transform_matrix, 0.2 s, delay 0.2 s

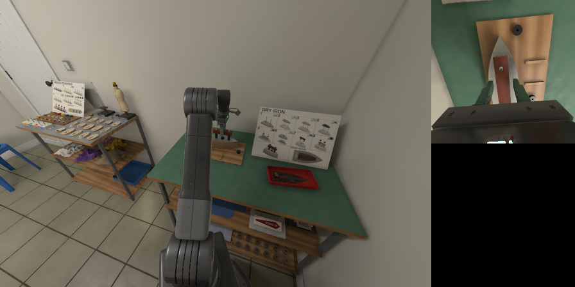R 655 -292 114, -1 0 -100, -84 54 1, 43. Camera -84 -26 603, 77 -23 -60, -28 -96 0
matrix: -0.542 -0.840 -0.006 0.655 -0.840 0.542 0.001 -0.292 0.003 0.005 -1.000 0.114; gripper: 0.043

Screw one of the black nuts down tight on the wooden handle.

matrix: -0.542 -0.840 -0.004 0.655 -0.840 0.542 -0.001 -0.292 0.003 0.003 -1.000 0.122
